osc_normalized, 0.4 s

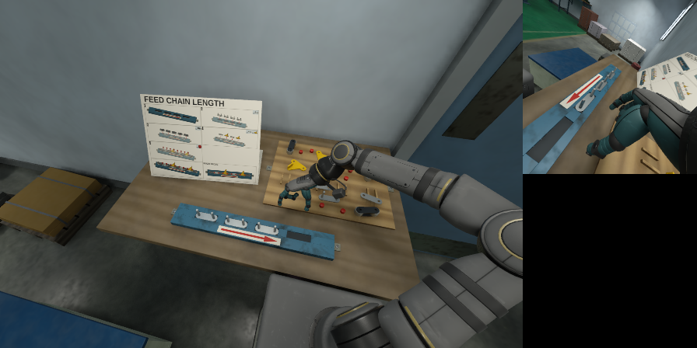R 361 157 953, -26 0 -97, -1 100 1, 46, tips 13 -1 104, 13 80 105, 5 37 62. Base. Head 13 50. Camera 14 176 1503, 62 14 -77, 23 -97 0

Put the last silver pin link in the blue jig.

[0.379, -0.422, 0.002, 0.000, 0.000, 0.000, -0.15, 0.000, 0.000, 0.000, 0.000, 0.000, 0.000, 0.000, 0.000, 0.000, 0.000, 0.000, 0.000, 0.000, 0.000]
